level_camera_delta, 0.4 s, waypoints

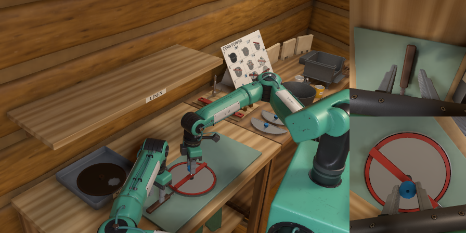R 78 938 1140, 0 100 0, 23 0 -97, 30. L -54 942 985, 0 100 0, -76 0 65, 42. Base. Camera 1010, 1 52 85, 100 -1 0

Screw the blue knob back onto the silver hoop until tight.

R500500500500499500487 L500511501501500501490 B500500500
